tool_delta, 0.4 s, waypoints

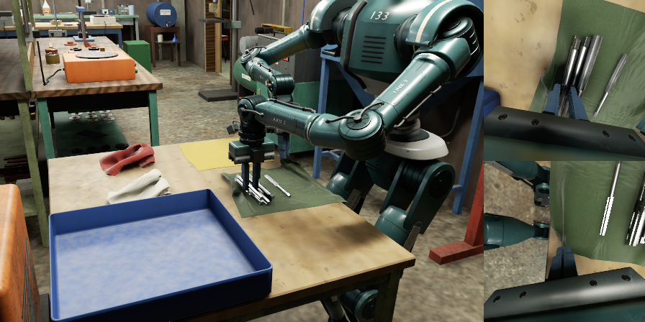R 136 471 1238, 8 99 -15, -72 -5 -69, 2. L 31 489 1058, 0 100 0, 92 0 40, 17. Base. Camera 518, 1 37 93, 100 -2 0

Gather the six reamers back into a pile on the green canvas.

R500500500500500500498 L501500486 B500500500
